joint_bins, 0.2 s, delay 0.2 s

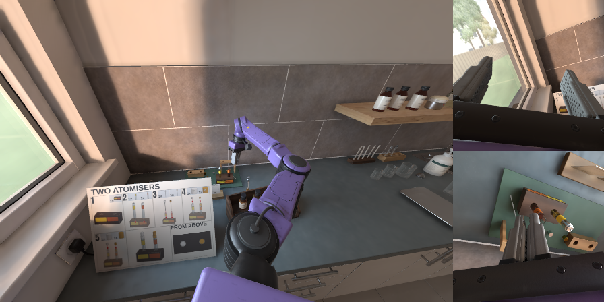R joints 95 117 93 73 55 121 133, 204 -740 150, 12 15 -98, 60 78 19, 6. L joints 157 91 76 138 119 24 -30, 343 142 593, 52 -82 23, -66 -56 -50, 94. Torso joints 821. Base. Head -75 33. Camera 72 -87 648, 22 -81 -54, -96 -26 0

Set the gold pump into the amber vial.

142 128 105 124 133 112 131 22 128 128 128 128 127 128 130 255 128 128 128 128 128 128
